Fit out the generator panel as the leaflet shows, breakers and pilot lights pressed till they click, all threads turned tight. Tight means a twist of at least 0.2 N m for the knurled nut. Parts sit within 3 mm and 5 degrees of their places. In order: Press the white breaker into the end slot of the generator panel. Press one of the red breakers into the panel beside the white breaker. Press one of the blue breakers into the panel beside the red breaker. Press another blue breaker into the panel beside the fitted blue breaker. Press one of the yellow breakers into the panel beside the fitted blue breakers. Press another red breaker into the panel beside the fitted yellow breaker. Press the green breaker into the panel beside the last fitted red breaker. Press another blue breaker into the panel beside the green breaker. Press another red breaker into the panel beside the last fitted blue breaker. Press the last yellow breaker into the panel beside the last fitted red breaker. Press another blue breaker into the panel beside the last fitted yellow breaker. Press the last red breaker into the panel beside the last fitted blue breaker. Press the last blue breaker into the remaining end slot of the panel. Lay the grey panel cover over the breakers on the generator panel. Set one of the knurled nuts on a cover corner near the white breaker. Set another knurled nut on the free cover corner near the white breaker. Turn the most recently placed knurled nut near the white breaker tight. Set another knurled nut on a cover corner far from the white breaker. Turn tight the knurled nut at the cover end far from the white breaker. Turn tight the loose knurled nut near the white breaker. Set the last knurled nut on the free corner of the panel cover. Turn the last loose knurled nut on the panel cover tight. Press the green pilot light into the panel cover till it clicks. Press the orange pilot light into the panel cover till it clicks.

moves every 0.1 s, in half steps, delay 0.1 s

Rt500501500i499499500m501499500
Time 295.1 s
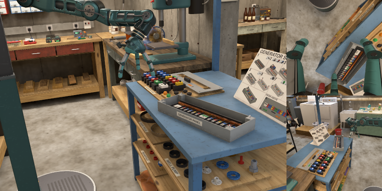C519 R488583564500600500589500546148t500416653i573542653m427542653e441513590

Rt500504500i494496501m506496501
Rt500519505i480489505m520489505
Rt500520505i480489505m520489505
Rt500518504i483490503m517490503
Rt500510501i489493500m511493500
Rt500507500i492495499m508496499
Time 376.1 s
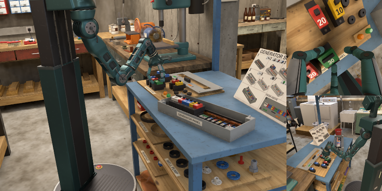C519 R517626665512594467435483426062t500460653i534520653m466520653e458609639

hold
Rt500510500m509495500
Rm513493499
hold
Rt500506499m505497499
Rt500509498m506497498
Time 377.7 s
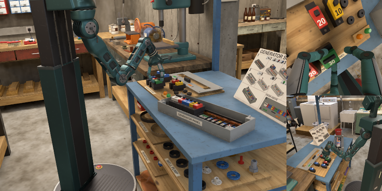C519 R517620665514594469434485426050t500472652i534520653m471517653e459608641

R500376493522500460500
R509384461520500460500
R526410425509498466500
R543450391496496479500
R553484373488494489500
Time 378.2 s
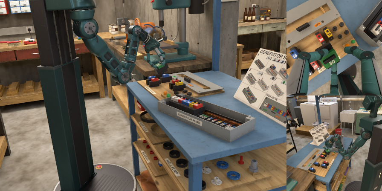C519 R522595652543588480436514424050t500473652i534520653m471517653e464607637

R556500366483494496500
R554502367485494498500
R554502367484494501500
R554502367483492503500
R556502366484490505500
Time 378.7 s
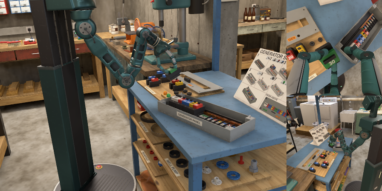C519 R537596617545584470441503419050t500473652i534520653m471517653e471607618

R556502366487490506500
R556500366488492507500
R556500366490492511500
R557500368493490516500
R556500366496490519500
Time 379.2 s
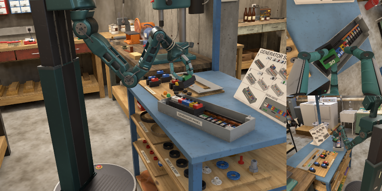C519 R552597582539585466449490415050t500473652i534520653m471517653e481598598

R556500366498490520500
R555502369502492518500
R550518384503494517500
R542534401504494514500
R529558433504496514500
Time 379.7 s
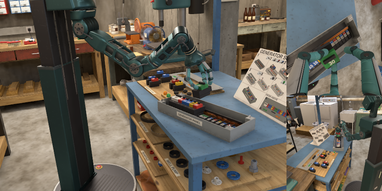C519 R565601550527592470457484411050t500473651i534520653m471517653e491577579

R514580470503498512500
R503584498503500508500
R500564504
R500536504
hold
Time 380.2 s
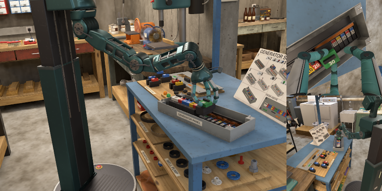C519 R566618546521594472459483410050t500473651i534520653m471517653e490576577

hold
hold
hold
hold
R504500507496494509500
R508500514492488517500
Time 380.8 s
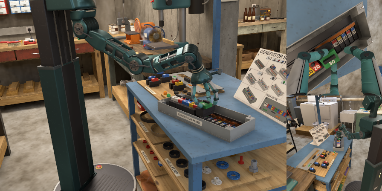C519 R566619546521594472459483410050t500473651i534520653m471517653e491575578

R504500518494488513500
R493502519497496507500
R490504511
R493506504
R497508499
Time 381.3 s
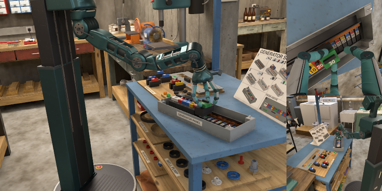C519 R566620550515594469466476409050t500473651i534520653m471517653e493574580

R500508500
R501508502
R500508500
R500508500
R500506500
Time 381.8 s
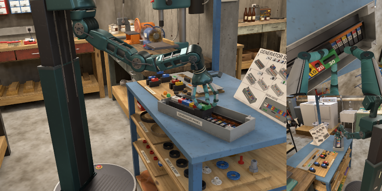C519 R566622550515594470466476409050t500473651i534520653m471517653e493575580

hold
R498500501
hold
hold
R500504500
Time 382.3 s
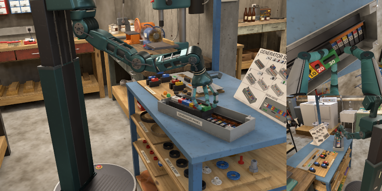C519 R566623550515594470466476409050t500473651i534520653m471517653e493575580

R500512500
R498520501
R498528501
R498534501501500502500t500496502m506497499
R498536501t500493504m510494498
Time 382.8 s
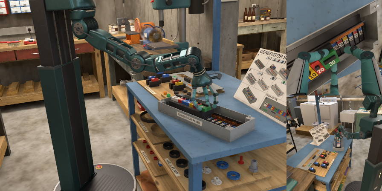C519 R566624550517594469466476409050t500474651i534520653m470517653e493575580

R498526501t500490505m514492497
R498516501t500488506
R498508501t500486506m515491496
R499502503t500486505m517490495
R500502504
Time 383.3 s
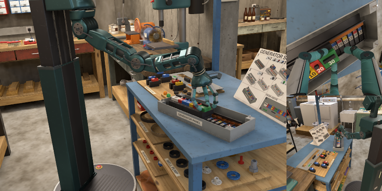C519 R566623549516594470466477409051t500470655i534520653m472516654e492575580

hold
Rt500504495m503499497
R504508507t500502495
Rt500503495m502499497
Rt500507494m505497496
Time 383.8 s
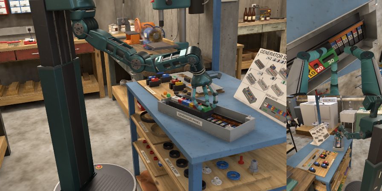C519 R566623549515594470466476409052t500468652i534520653m472516652e493575580

Rt500507497m505497498
R501502506t500501501m502499500
Rt500498502m500500501
Rt500497502i501501500m499500501
Rt500496501i502501500m499500500
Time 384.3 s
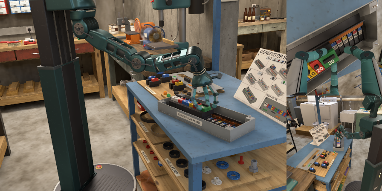C519 R566623549515594470466476409054t500468651i534520653m470517653e493575580

Rt500496501i503502500m499501500
R501498502t500496500m499501500
R499476503t500496500i501500500
R498450508i499499500m499500499
R490438541499502498500t500498500i498499500m499501499
R481442580498504497500i498499500m498501500
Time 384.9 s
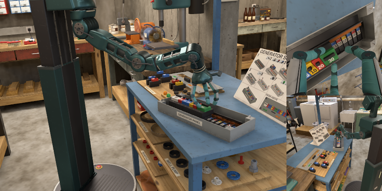C519 R566617551516594470466476409061t500463652i536521653m468518652e493576582

R474462613497506495500
R468480631499508494500t500499501
R466494639500508496500
R466494639500510496500
R468494638499510494500
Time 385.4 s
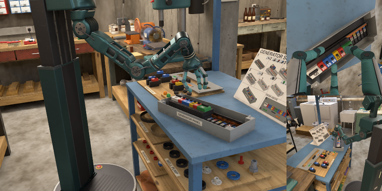C519 R559609582519593467460477411062t500461653i535520653m466519652e488591600

R468494638499510494500
R468496638498512497500
R468494638498512497500
R468494638498512497500
R468494638499512498500
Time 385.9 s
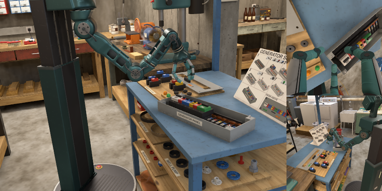C519 R550607618520591463450477417062t500461653i535520653m466519652e482598622

R468494638499510498500
R469492635498510497500
R469492635498510497500
R468492638498510497500
R468494638496510498500
